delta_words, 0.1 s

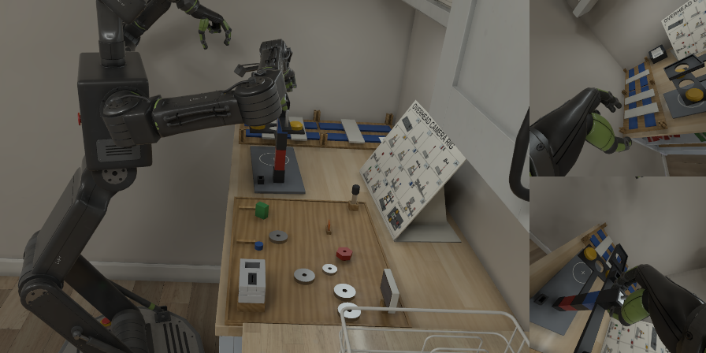R 85 517 1471, 33 94 8, -7 -6 100, 26, tips 15 26 124, 24 66 126, 6 67 126, -10 43 56, -22 42 51. L -146 420 1789, 16 99 7, -92 17 -35, 60, tips 15 -10 124, 24 -84 126, 6 -85 126, -10 -40 66, -21 -39 59. Base. Camera 1667, 3 46 89, 100 -5 0

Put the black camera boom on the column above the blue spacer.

R up 1 near 1 tipaway 0 open 4t500497500i499503500m500503500r500500500l501499500 L right 0 close 1t500500500i500500500m500499500r500500500l500500499 B500500500
